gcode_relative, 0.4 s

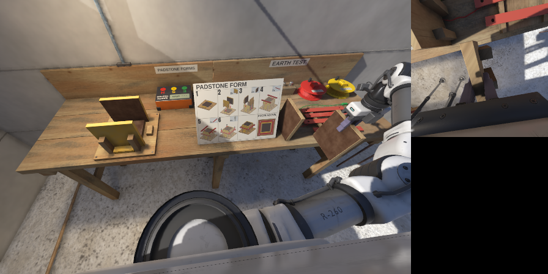R 563 -603 196, 2 0 -100, -3 -100 0, 18. Base. Camera 244 -9 648, 60 -7 -80, -11 -99 0

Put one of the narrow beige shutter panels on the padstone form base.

G91 G1 X0.0 Y0.0 Z0.0 A0.0 B0.0 C0.0 S0.0
M100 (base) 22.9 9.9 0.0
